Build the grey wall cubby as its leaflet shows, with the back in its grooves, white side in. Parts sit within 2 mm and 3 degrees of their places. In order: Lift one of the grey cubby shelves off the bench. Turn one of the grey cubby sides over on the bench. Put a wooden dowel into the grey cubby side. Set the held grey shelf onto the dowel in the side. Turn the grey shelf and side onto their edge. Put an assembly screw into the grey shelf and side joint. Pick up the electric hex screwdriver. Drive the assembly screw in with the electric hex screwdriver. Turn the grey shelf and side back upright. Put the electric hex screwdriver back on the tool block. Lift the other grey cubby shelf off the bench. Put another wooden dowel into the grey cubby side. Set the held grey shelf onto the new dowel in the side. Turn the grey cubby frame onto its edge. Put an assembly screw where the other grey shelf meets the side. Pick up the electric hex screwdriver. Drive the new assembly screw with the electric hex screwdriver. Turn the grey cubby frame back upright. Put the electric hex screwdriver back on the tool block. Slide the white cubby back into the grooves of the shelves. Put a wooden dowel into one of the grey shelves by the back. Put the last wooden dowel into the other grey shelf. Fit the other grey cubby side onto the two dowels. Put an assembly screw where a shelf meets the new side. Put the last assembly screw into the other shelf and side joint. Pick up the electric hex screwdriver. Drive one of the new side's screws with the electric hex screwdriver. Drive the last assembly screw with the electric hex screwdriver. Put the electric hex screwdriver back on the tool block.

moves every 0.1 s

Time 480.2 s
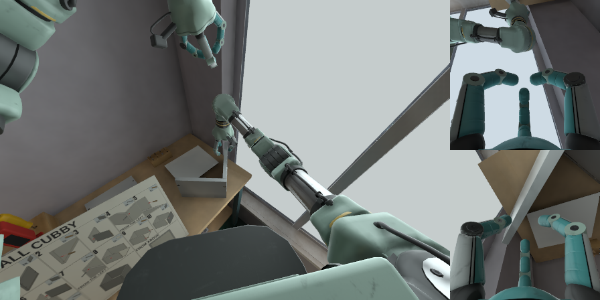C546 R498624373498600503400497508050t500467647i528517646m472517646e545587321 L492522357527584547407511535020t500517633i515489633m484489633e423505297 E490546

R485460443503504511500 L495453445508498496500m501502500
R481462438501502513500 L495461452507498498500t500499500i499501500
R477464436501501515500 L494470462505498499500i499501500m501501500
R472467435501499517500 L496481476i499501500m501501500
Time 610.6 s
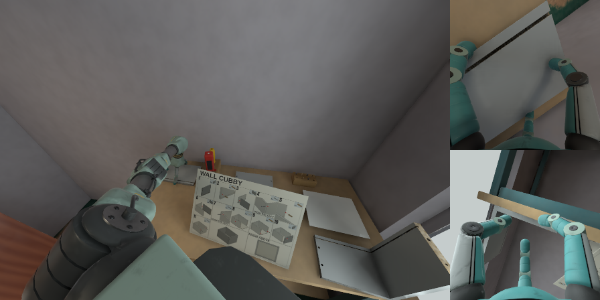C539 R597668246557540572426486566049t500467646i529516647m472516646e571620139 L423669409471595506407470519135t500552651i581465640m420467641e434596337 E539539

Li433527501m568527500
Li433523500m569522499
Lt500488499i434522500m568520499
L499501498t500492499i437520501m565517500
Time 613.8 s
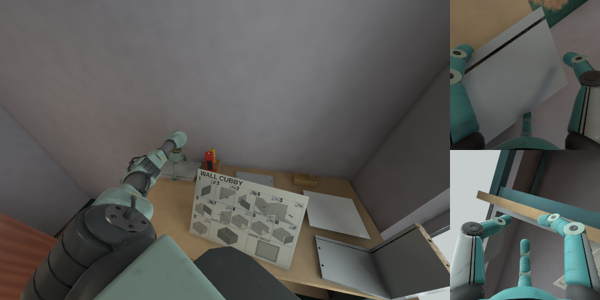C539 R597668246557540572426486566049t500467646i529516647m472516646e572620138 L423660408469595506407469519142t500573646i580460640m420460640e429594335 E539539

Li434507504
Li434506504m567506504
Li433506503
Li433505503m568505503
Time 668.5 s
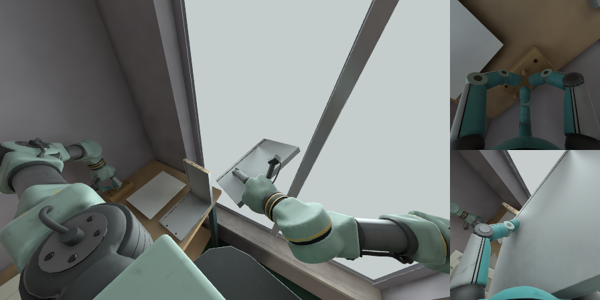C539 R512585322461541582561579489007t500482646i503508641m495507643e605564262 L360653365500600500429500430015t500516633i513493632m487492633e385557309 E539539

L502516498e513501519
L501515498e518497526
L501514498e521497529
L500511497
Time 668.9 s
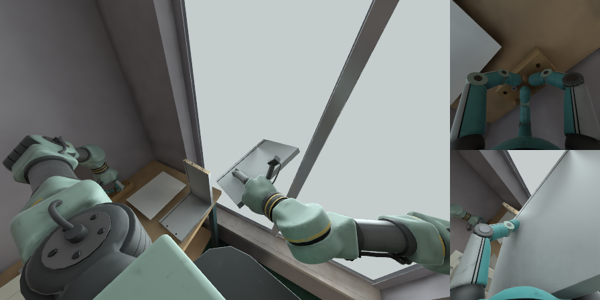C539 R512586322461541582561579489007t500482646i503508641m495507643e605565262 L361659365500600500429501430015t500516633i513493632m487492633e388557315 E539539

L501509497
L501505497
hold
Ri466474448
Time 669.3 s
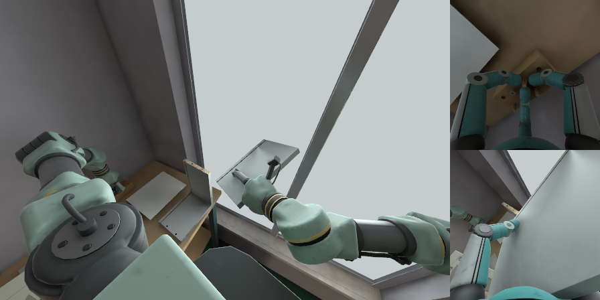C539 R512586322461541582561579489007t500482646i503508641m495507643e604565262 L360661365500600501429500430015t500516633i513493632m487492633e391558318 E539539

hold
L502497498500500500500
hold
Lt500497500i498501500m502501500
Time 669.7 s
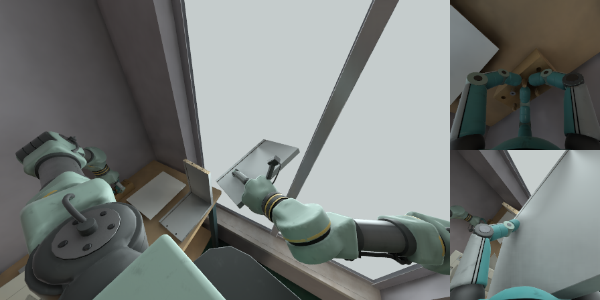C539 R512586322461541582561579489007t500482646i503508641m495507643e604565262 L360661365500600501429500430015t500515633i513493632m487492633e391558318 E539539

Lt500495500i496502500m504502500
Lt500495500i496502500m504502500
Lt500495500i496502500m504502500
Lt500495500i496502500m504503500
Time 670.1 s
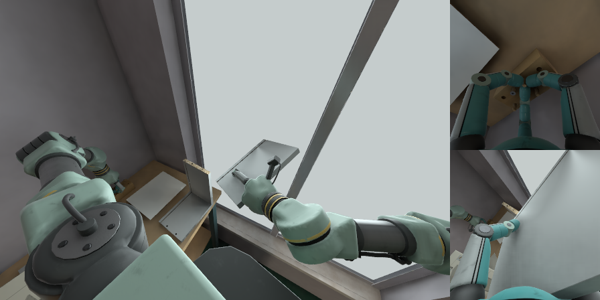C539 R512586322461541582561579489007t500482646i503508641m495507643e605565262 L361661365500600501429500430005t500510633i510494633m490494633e391558318 E539539

Lt500500499i499500500m501500500
Lt500498498i496502497m504502497
Lt500495495i492505493m508505493
Lt500492494i490506491m511506491
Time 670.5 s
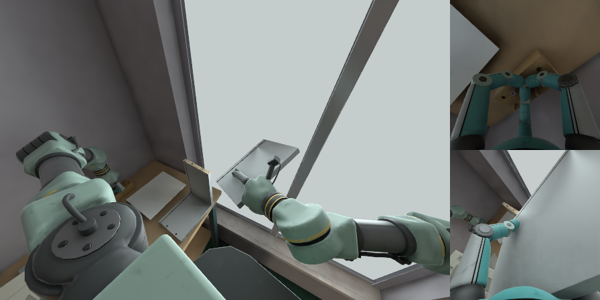C539 R512586322461541582561579489007t500482646i503508641m495507643e605565262 L361661365500600501429500430003t500509632i508495632m491495632e391558318 E539539

Lt500493495m510506492
Li491505493
Ri466474447
hold
hold
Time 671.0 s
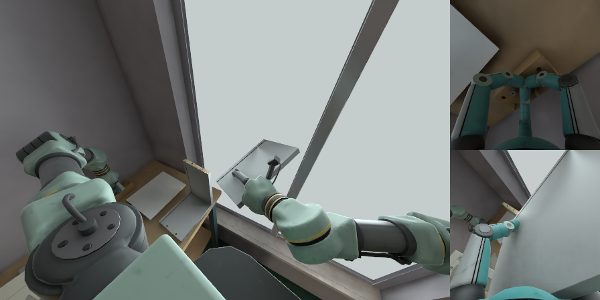C539 R512586322461541582561579489007t500482646i503508641m495507643e605565262 L361661365500600500429500430003t500509632i508495632m492495632e391558318 E539539

hold
hold
L501495498
Rt500537475 L501491497
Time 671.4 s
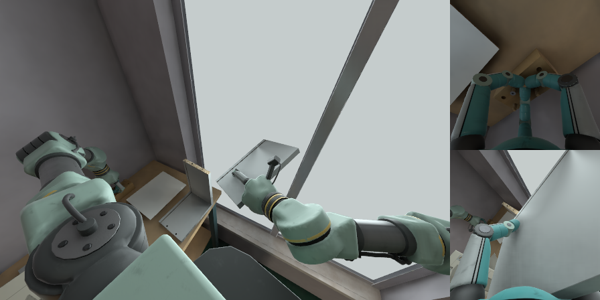C539 R512586322461541582561579489007t500482646i503508641m495507643e605565262 L361661365500600500429500430003t500509632i508495632m492495632e391558318 E539539

L501486497
L502478497
L502470496500501500500
L505462493502505501500
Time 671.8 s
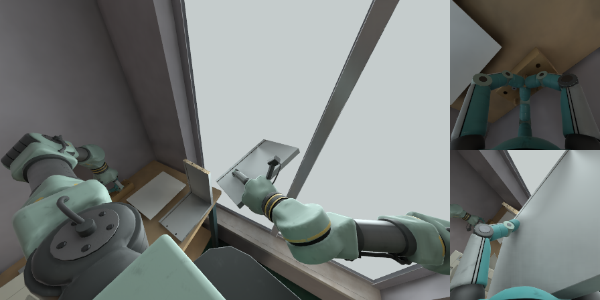C539 R512586322461541582561579489007t500482646i503508641m495507643e605565262 L361657365500600500429500430003t500509632i508495632m492495632e388556314 E539539

L507457490503510502500
L513455487505517504500
L518456487507523505500
L525459488508528506500
